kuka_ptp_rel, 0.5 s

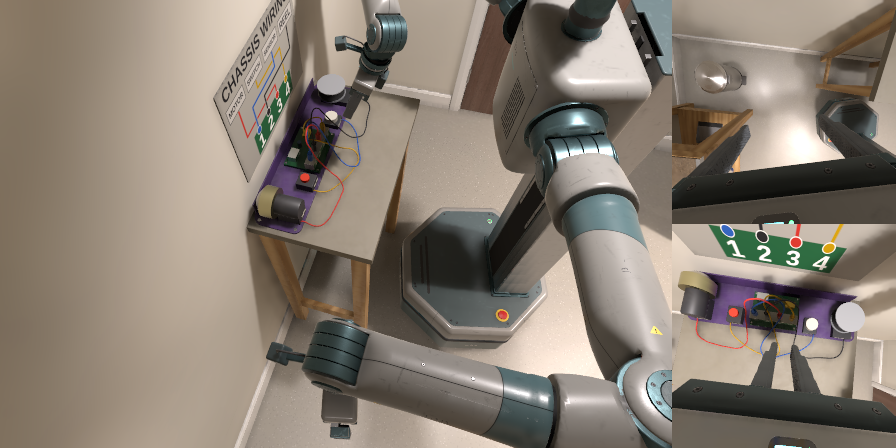R joints 115 24 -113 136 -99 76 -55, 480 -103 1024, 32 -9 -94, -26 -97 0, 24. L joints -10 107 10 102 107 -86 14, 461 595 1096, 0 0 -100, 0 -100 0, 128. Torso joints 729. Base. Camera 432 701 1874, 7 -48 -88, -100 -5 -5

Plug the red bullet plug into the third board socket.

END
